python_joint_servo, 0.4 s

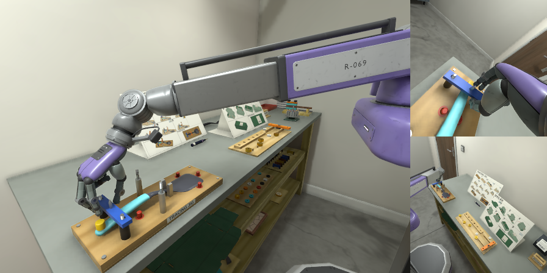R joints -28 79 204 34 -57 -62, 650 437 76, -1 2 -100, 21 98 1, 28, tips 15 25 122, 24 69 123, 7 69 123, -8 29 69, -18 31 60. Torso joints 704. Base. Camera 282 664 358, 43 -84 -32, -89 -46 -1
arm.servo_j([-0.497, 1.382, 0.204, 0.591, -1.003, -1.084])
arm.gripper.move(0.028)
arm.move_thumb(0.015, 0.025, 0.122)
arm.move_index(0.024, 0.069, 0.123)
arm.move_middle(0.007, 0.069, 0.123)
arm.move_ring(-0.008, 0.029, 0.069)
arm.move_little(-0.018, 0.031, 0.060)
torso.move(0.704)
base.move(0.000, 0.000, 0.000)

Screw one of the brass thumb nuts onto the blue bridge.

arm.servo_j([-0.496, 1.400, 0.201, 0.584, -1.019, -1.073])
arm.move_thumb(0.015, 0.026, 0.123)
arm.move_index(0.024, 0.068, 0.123)
arm.move_middle(0.006, 0.068, 0.123)
arm.move_ring(-0.009, 0.031, 0.076)
arm.move_little(-0.018, 0.031, 0.069)
